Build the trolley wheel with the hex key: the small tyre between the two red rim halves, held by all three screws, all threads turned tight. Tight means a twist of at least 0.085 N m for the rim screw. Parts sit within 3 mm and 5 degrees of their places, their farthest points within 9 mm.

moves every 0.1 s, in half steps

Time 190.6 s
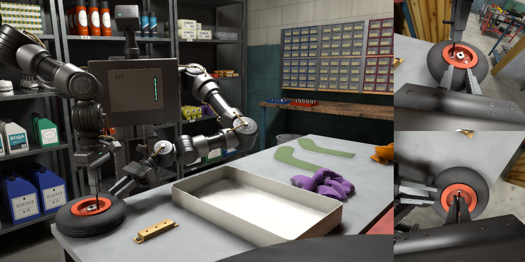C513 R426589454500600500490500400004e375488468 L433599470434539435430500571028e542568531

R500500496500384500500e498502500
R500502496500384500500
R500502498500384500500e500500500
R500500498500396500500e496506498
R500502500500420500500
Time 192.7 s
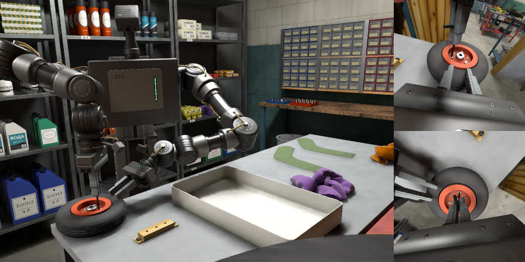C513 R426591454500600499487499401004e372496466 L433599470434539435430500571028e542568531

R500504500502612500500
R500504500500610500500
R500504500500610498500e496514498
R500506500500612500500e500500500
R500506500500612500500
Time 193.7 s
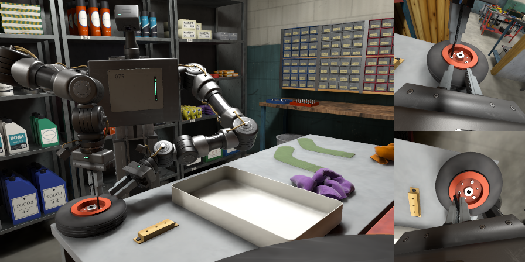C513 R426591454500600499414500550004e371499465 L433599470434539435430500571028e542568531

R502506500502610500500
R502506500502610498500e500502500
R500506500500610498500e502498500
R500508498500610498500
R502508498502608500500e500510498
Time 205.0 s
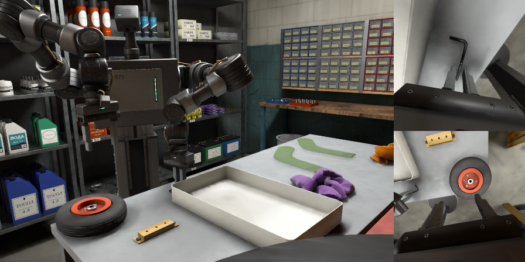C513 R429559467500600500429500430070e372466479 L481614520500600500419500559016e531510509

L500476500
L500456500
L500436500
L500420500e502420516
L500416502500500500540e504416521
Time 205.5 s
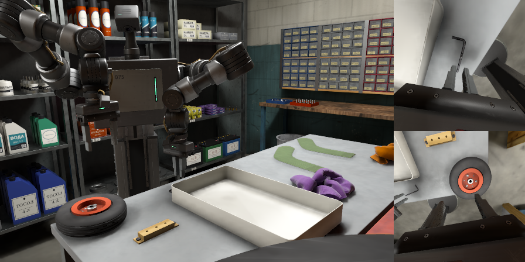C513 R429559467500600500429500430070e372466479 L481601519500600500419500559016e532498512

L500426502500500500540e504428523
L500446500500500500540e506448519
R500500500 L500468500502500500540
L500486500502500500537
L500494500
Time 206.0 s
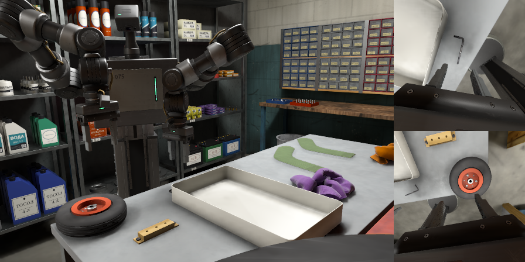C513 R429559467500600500429500429070e372466479 L481589520500600500419500559062e533487515

hold
L500500500
hold
hold
hold
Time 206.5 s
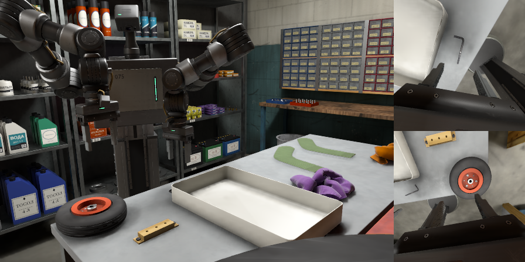C513 R429559467500600500429500429070e372466479 L481589520500600500419500559070e533486516

hold
hold
hold
hold
hold
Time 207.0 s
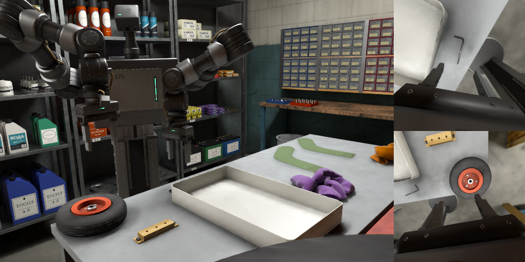C513 R429559467500600500429500430070e372466479 L481589520500600500419500559070e533486516

done
